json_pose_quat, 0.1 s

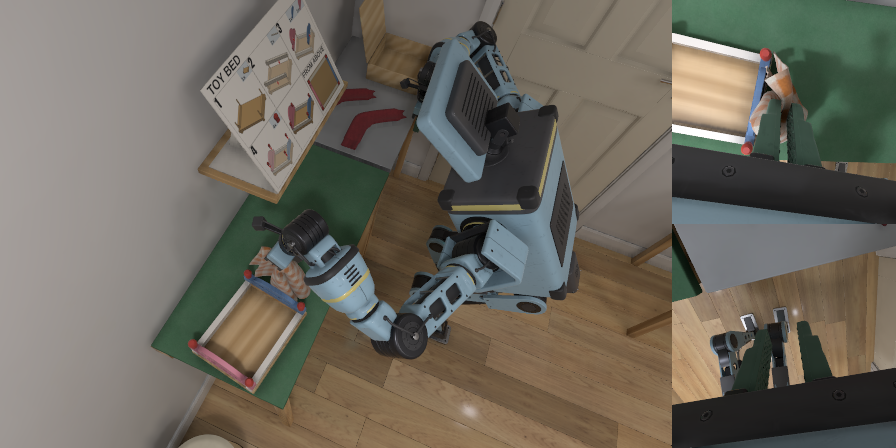R 378 -204 910, 0 0 -100, 1 -100 0, 26. L 549 482 1033, 40 -6 -91, -12 -99 1, 8. Base. Camera 287 863 1965, 15 -48 -86, -91 -40 6
{"right": {"position": [0.378, -0.204, 0.910], "rotation": [0.001, 1.000, 0.005, -0.001], "gripper": 0.026}, "left": {"position": [0.549, 0.482, 1.033], "rotation": [0.016, 0.976, -0.060, 0.207], "gripper": 0.008}, "base": [0.000, 0.000, 0.000]}

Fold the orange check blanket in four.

{"left": {"gripper": 0.004}}
